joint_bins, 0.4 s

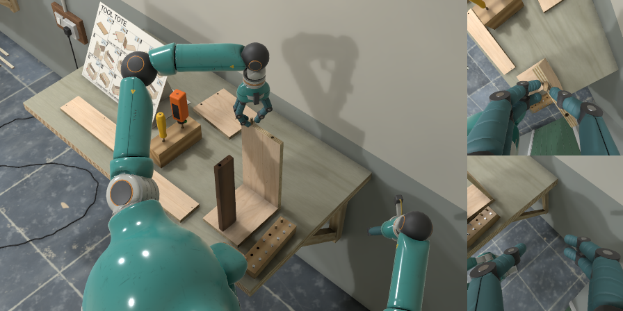R joints 77 47 -47 80 -90 76 -111, 586 -94 215, 22 49 -85, 91 -42 -1, 60, tips 0 -39 146, 12 38 147, -12 38 147. L joints 132 82 -111 95 -62 94 13, 431 344 341, -2 5 -100, 94 -33 -4, 12, tips 0 16 146, 12 -14 147, -12 -13 146. Torso joints 487. Base. Camera -202 -713 1605, 31 58 -76, 86 -50 -3

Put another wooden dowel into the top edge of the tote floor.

128 128 128 128 128 128 128 122 128 128 128 128 128 128 128 128 128 128 128 128 127 128 129 128 36 128 128 128 128 128 128 128 128 128 128 128 128 128
